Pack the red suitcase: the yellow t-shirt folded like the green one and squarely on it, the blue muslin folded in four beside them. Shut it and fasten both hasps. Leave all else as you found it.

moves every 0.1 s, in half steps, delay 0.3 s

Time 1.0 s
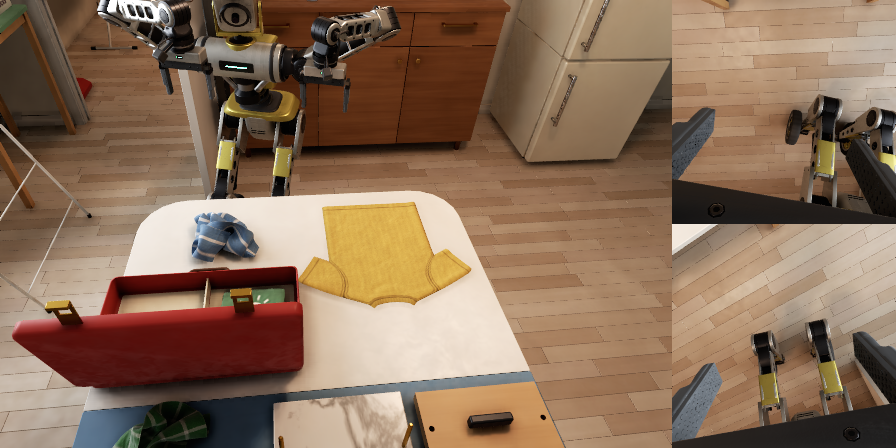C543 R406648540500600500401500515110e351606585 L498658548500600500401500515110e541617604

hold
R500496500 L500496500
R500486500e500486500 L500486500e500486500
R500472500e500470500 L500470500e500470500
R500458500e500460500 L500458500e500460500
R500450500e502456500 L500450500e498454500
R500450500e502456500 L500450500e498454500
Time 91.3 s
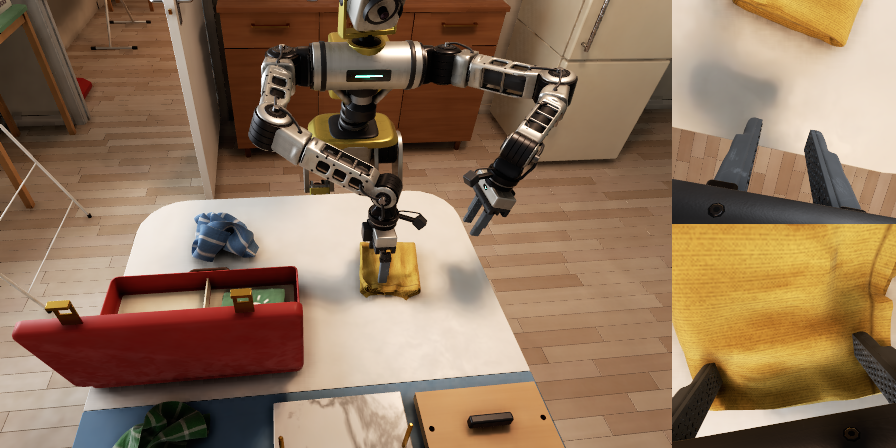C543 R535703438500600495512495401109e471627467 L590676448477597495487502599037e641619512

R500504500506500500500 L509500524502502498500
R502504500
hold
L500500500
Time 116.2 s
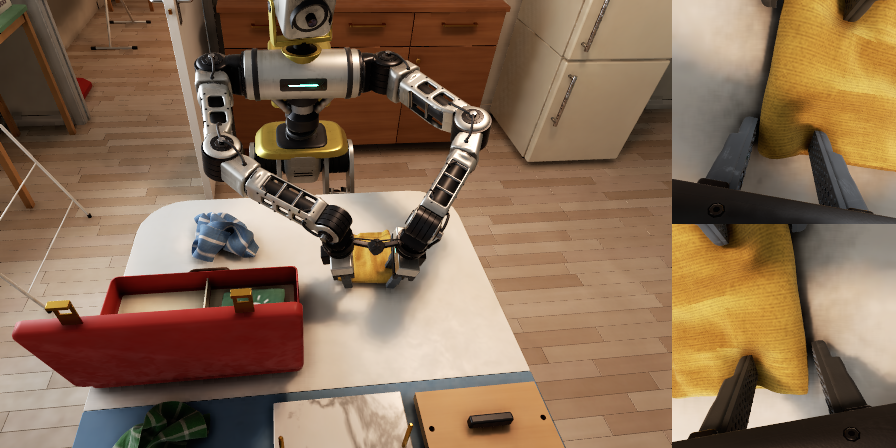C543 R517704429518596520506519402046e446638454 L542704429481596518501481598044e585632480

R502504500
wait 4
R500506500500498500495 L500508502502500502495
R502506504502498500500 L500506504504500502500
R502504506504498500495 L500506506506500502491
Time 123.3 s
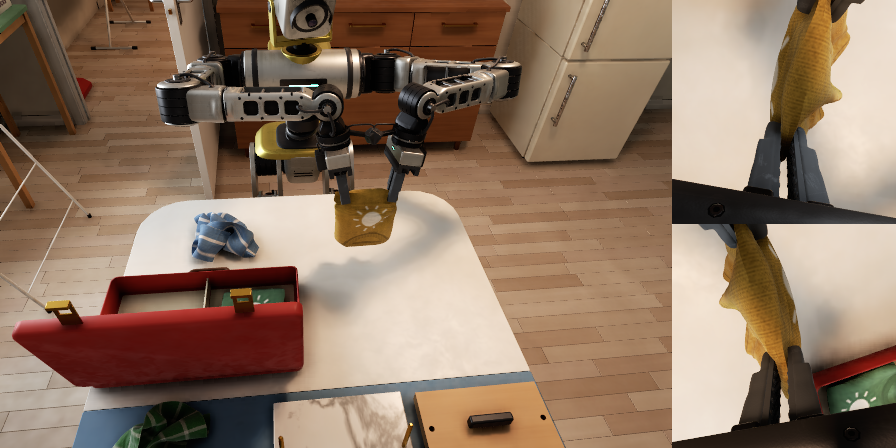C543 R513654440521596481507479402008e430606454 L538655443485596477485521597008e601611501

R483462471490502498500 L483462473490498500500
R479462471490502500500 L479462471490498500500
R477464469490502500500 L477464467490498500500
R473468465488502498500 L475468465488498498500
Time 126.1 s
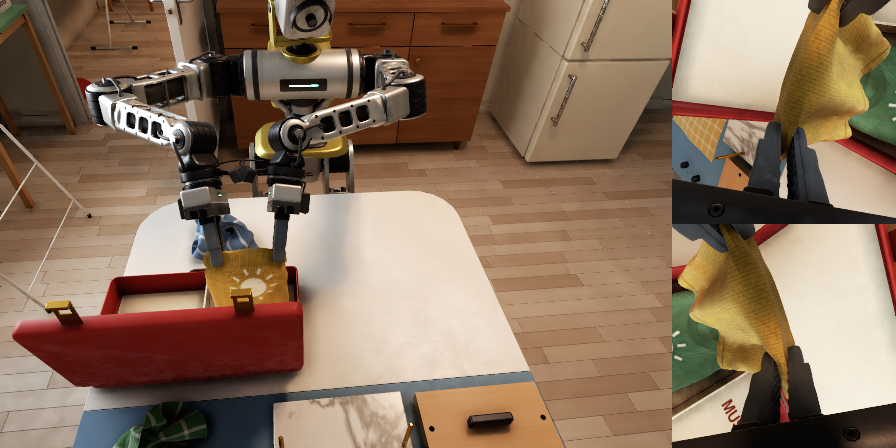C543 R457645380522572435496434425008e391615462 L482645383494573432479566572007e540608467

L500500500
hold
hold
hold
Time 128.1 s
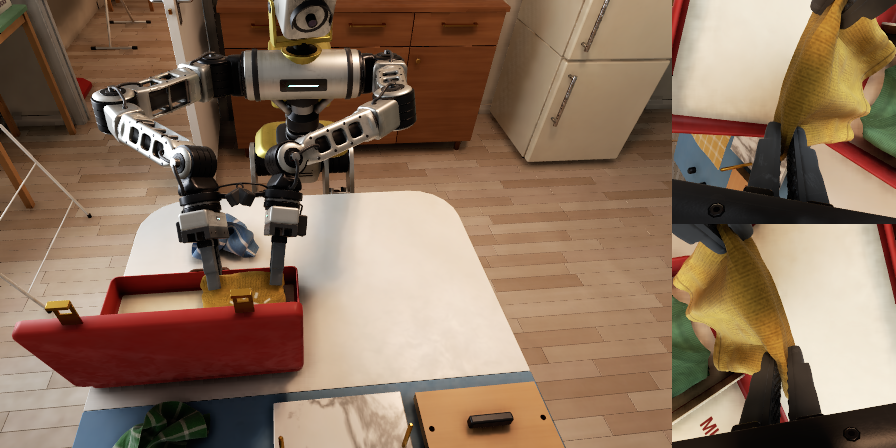C543 R457650372522568430494429430008e394617460 L482650375496568426478571567007e536612466

R500526492494502500500 L500526492496498498500
R502534494 L502530494494498498500
R502536496496500500500 L500538496
R500538496 L502540496498500500500
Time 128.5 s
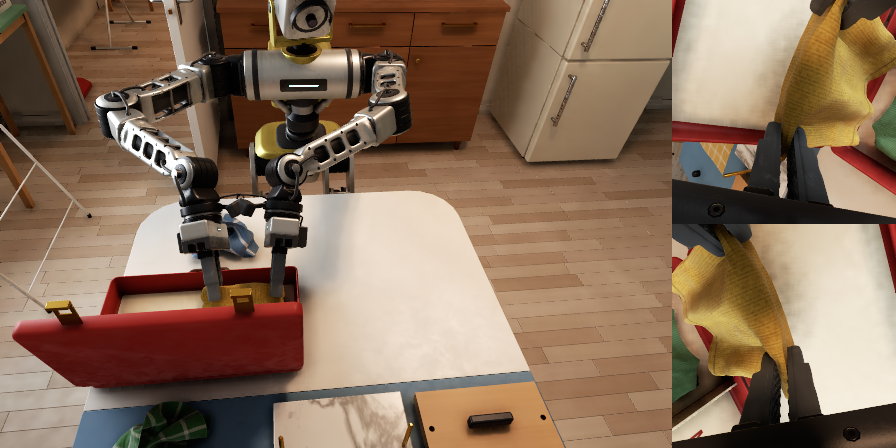C543 R458654369522565427493427432008e395620459 L483654372496565424478573564007e534614465

R500538498 L500538498
R500540498 L500538500498500500500
R500536498498500500500 L500536500
R498532500 L500532500
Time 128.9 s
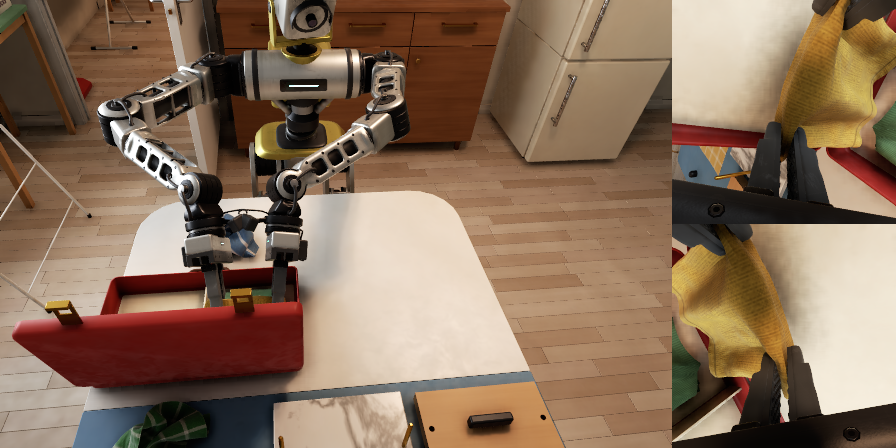C543 R458662368521563426493425434008e395624459 L483662371497563423478575562007e534619465

R498524510 L500524508
R497518518 L497520518
R497512524 L497514524
R497510526e486496508 L497508526
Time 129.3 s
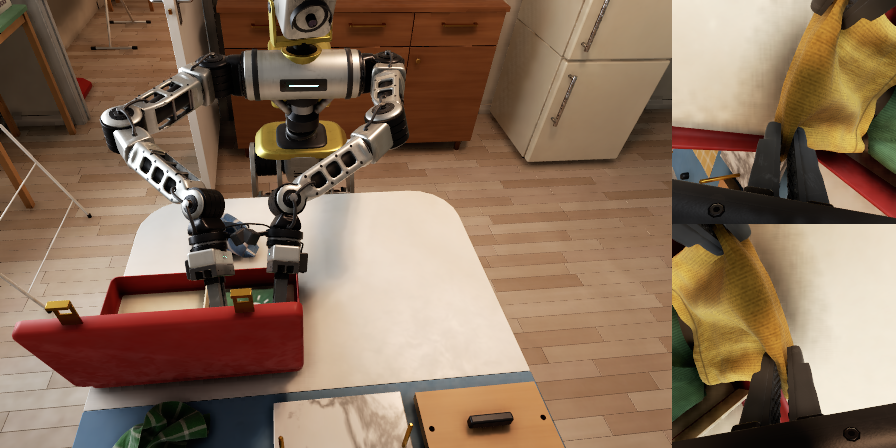C543 R458670368522563425493425434008e394627459 L483670371497563422478575562007e534623465

R497508526 L499504526
R497504524 L499504524
R497504522 L497504522
R497500520 L497502518
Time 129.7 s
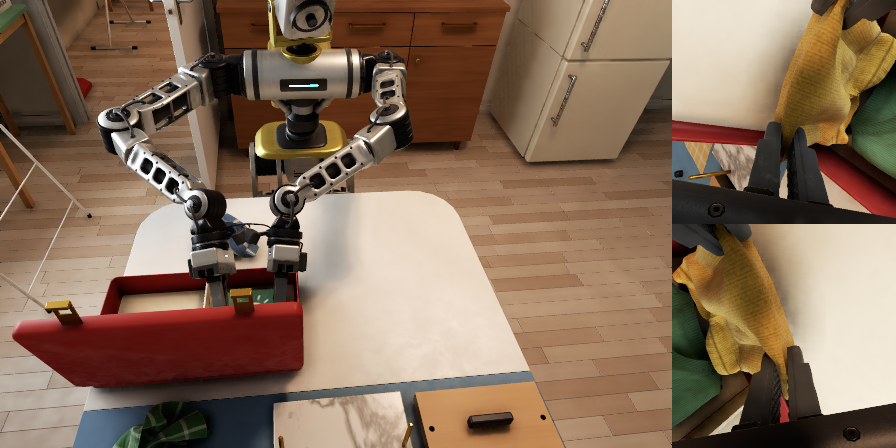C543 R457672373521563425493425435008e391627461 L482672376497563422478575562007e538621464

L498500512
L500500504
R500500500
hold
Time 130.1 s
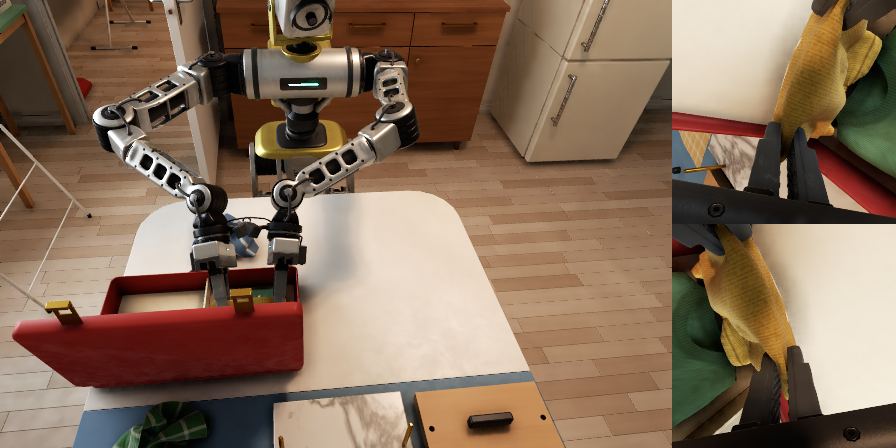C543 R457672378521563425493425434008e389628463 L482673381497563422478575562007e540621465

hold
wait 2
R500502508 L498502508
R499504516 L497504516502500500500e506492502
R497506522502500500500 L497506520e506490502
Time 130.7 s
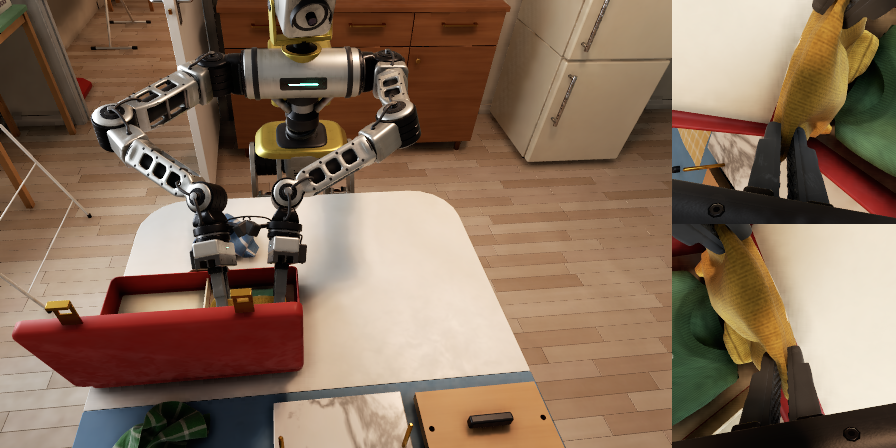C543 R457673378521563425493425434008e389628463 L482673381497563422478575562007e540621465

R495506522 L497506522
R497508524502500500500 L497508526502500500500
R497512526 L497510526
R497514528502500500500 L497514526504500500500
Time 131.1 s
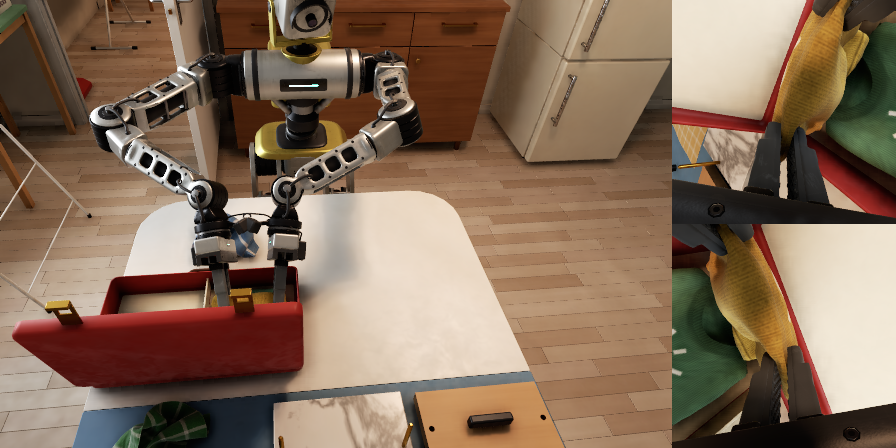C543 R456674382522564426493425434008e386628464 L481674385497564423478575563007e541619465

R497514528504500500500 L497516528506500500500
R497516528506500502500 L497516528506502500500
R495520528506498502500 L497518528506502500500
R495522530506498500500 L497520530506502500500
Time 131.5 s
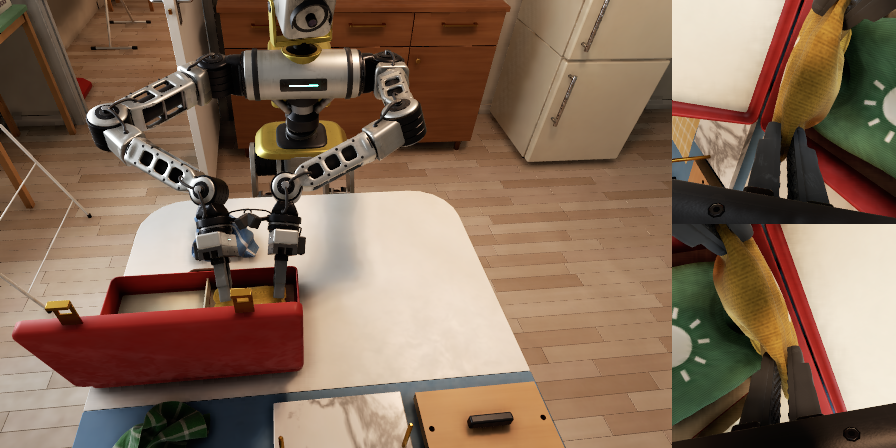C543 R456677389521566428493427432008e384630466 L480677392496566425478572566007e543619465

R497520528508498500500e490498508 L495522530506500502500
R497520528508500500500e492494506 L497522528506500502500
R497522528506500500500 L497522526506502500500e502500500
R497524526506498502500 L497522526508502500500
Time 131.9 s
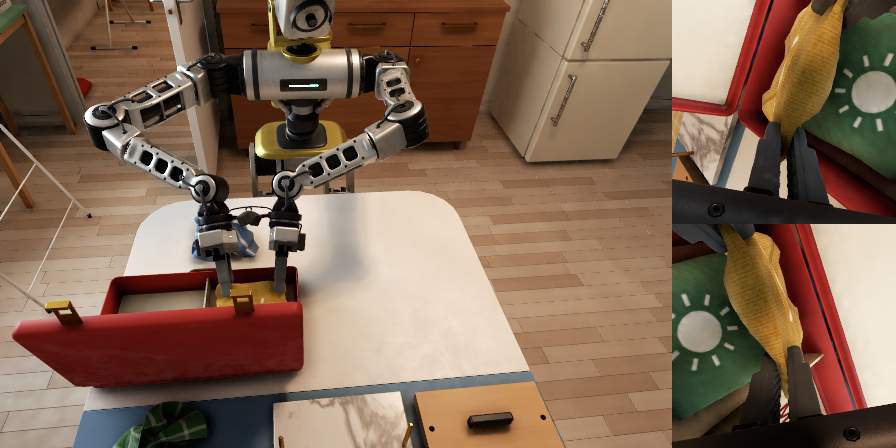C543 R455681395522570432495431428008e382630468 L479681398495570429478569569007e545621465

R497524524508498502500 L495522526508502500500
R497524524510498500500 L497526524508502500500
R497524522508498500500 L497524522508500500500
R497524520508498500500 L497524520508500502500
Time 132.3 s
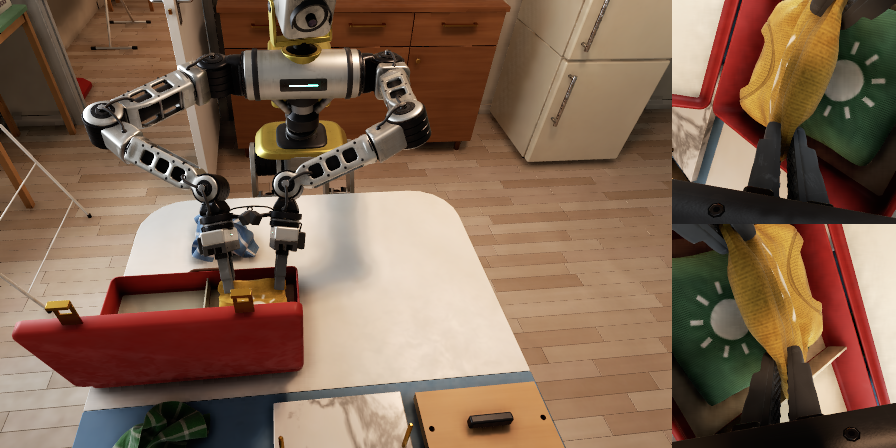C543 R454686400522573435496434425008e380630469 L479686403494573432479565573007e546621465

R497522518508498500500 L497522518508502502500
R497522516508498502500 L499522516508502500500
R500522514508498502500 L498520514508502500500
R500520512508500500500 L498520512508502500500
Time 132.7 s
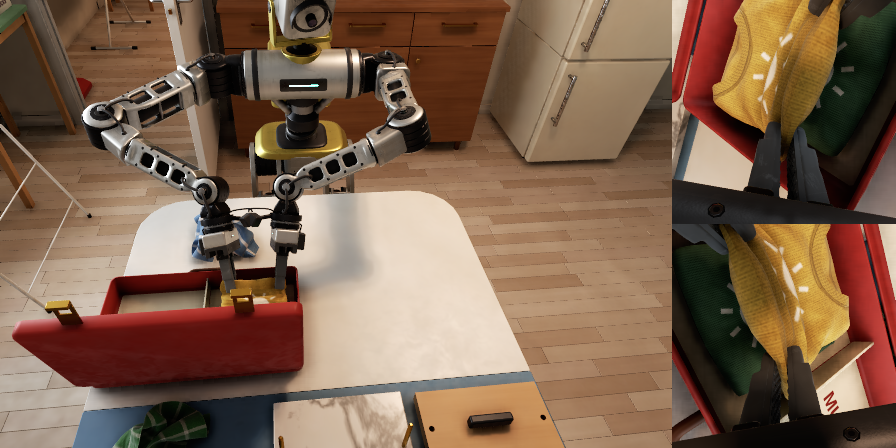C543 R453691405522577441497440420008e379631470 L478691408492577437479560577007e546624465

R500516510506500500500 L500518510506502500500
R500510506 L500510506504500500500
hold
hold
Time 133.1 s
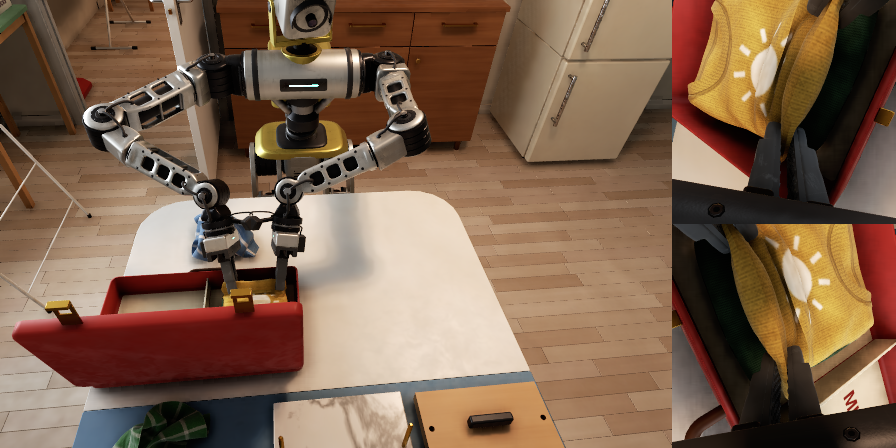C543 R453695407522580445498444417008e379632470 L478696410491580441480557580007e546626465

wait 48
R498504498 L498504498
R496508498500500500507 L496508498500500500508
R496506496 L498506496
R498500494502500500511 L500500494500500500506
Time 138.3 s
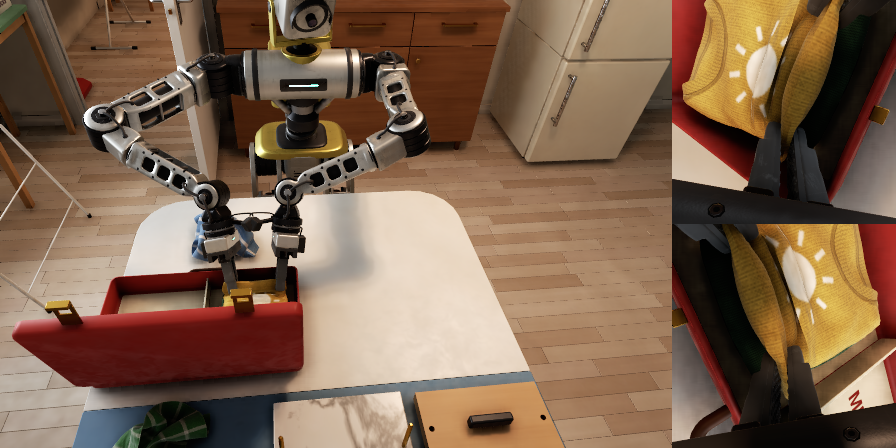C543 R453696407522580445498444417008e379633470 L478696410492581441479556580007e546626465

R500494492 L502496492
R500494494 L502494494
R500488500 L502488500
R498482508 L500482508
